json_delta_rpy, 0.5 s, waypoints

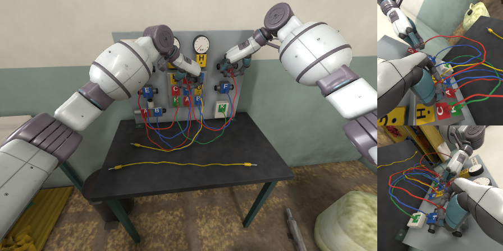R 940 -231 304, 39 0 -92, -1 100 -1, 0, tips 24 43 133, 27 70 136, 9 56 79. L 926 -34 255, 37 5 -93, -12 99 0, 0, tips 24 -43 133, 27 -71 136, 9 -56 78. Base. Head -3 38. Camera 255 -4 556, 79 -3 -62, -4 -100 0

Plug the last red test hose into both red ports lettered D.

{"right": {"position": {"x": 9.2, "y": 0.8, "z": 3.5}, "rotation": {"roll": 0.5, "pitch": 0.0, "yaw": 2.0}, "thumb": {"thumb_x": 1.1, "thumb_y": 5.8, "thumb_z": -1.7}, "index": {"index_x": 1.2, "index_y": -6.6, "index_z": -3.7}, "middle": {"middle_x": 0.0, "middle_y": -0.6, "middle_z": 0.2}}, "left": {"position": {"x": 9.6, "y": 0.6, "z": 2.7}, "rotation": {"roll": 0.5, "pitch": -1.0, "yaw": -1.0}, "thumb": {"thumb_x": 1.0, "thumb_y": -5.6, "thumb_z": -2.5}, "index": {"index_x": 1.0, "index_y": 5.8, "index_z": -3.4}, "middle": {"middle_x": 0.0, "middle_y": 0.6, "middle_z": 0.3}}, "base": {"forward": 0.0, "left": -0.1, "turn_left": 0.0}}
